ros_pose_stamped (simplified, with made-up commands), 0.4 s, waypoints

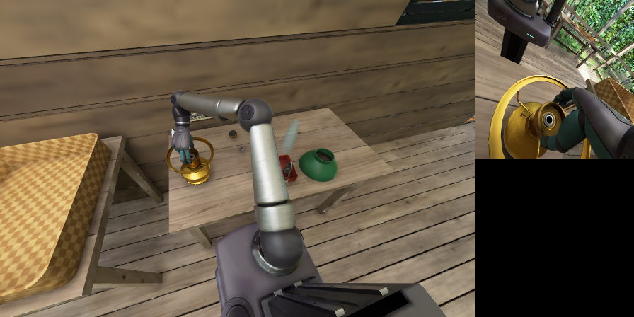R 523 206 162, 0 0 -100, -94 34 0, 66, tips 15 6 125, 23 87 125, 6 87 125, -10 43 56, -22 42 51. Base. Head -17 52. Camera 15 132 729, 59 -18 -79, -29 -96 0
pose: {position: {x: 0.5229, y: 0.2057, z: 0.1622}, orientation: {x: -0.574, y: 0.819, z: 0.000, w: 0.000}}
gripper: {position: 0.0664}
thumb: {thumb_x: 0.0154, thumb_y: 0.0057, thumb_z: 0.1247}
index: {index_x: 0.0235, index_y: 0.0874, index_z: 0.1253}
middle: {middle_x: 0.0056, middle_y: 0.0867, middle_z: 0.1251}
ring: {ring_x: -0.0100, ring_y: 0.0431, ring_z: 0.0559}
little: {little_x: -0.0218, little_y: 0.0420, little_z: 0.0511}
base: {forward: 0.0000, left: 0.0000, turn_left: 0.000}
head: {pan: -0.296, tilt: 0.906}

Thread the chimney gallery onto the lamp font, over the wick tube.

pose: {position: {x: 0.5233, y: 0.2053, z: 0.1401}, orientation: {x: -0.574, y: 0.819, z: 0.001, w: 0.000}}
gripper: {position: 0.0519}
thumb: {thumb_x: 0.0179, thumb_y: 0.0518, thumb_z: 0.1138}
index: {index_x: 0.0218, index_y: 0.0640, index_z: 0.1225}
middle: {middle_x: 0.0061, middle_y: 0.0624, middle_z: 0.1193}
ring: {ring_x: -0.0102, ring_y: 0.0433, ring_z: 0.0557}
little: {little_x: -0.0215, little_y: 0.0420, little_z: 0.0511}
base: {forward: 0.0003, left: 0.0000, turn_left: 0.000}
head: {pan: -0.295, tilt: 0.905}
